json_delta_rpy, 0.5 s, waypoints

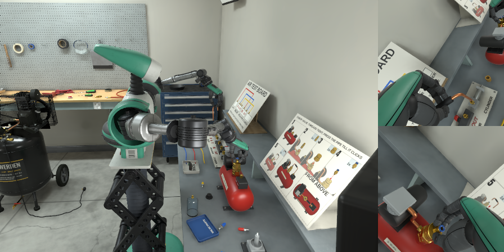R 485 -90 225, -2 1 -100, 97 23 -1, 9, tips 15 33 124, 24 58 126, 6 57 125, -10 40 60, -21 40 54. L 442 351 372, 1 0 -100, -87 50 -1, 8, tips 15 -35 124, 24 -58 125, 6 -58 125, -10 -43 56, -22 -42 51. Base. Camera 184 -1119 818, 6 93 -37, 100 -6 0

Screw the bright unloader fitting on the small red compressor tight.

{"right": {"position": {"x": 1.2, "y": -0.4, "z": 0.3}, "rotation": {"roll": -0.8, "pitch": -0.5, "yaw": -70.4}, "grip": 0.00, "thumb": {"thumb_x": 1.9, "thumb_y": 12.7, "thumb_z": -3.8}, "index": {"index_x": -1.9, "index_y": -8.6, "index_z": -2.9}, "middle": {"middle_x": -0.1, "middle_y": -5.4, "middle_z": -2.0}, "ring": {"ring_x": 0.1, "ring_y": 1.4, "ring_z": -3.0}, "little": {"little_x": -0.1, "little_y": 1.0, "little_z": -2.4}}, "left": {"position": {"x": 0.5, "y": -0.2, "z": -0.2}, "rotation": {"roll": 0.2, "pitch": 0.0, "yaw": 0.0}, "grip": 0.00, "thumb": {"thumb_x": 0.5, "thumb_y": -12.0, "thumb_z": -4.0}, "index": {"index_x": -1.2, "index_y": 6.9, "index_z": -2.4}, "middle": {"middle_x": -0.7, "middle_y": 5.6, "middle_z": -2.1}, "ring": {"ring_x": -0.1, "ring_y": -0.2, "ring_z": -0.1}, "little": {"little_x": 0.7, "little_y": 0.9, "little_z": 0.1}}, "base": {"forward": 0.2, "left": 0.1, "turn_left": 0.0}}
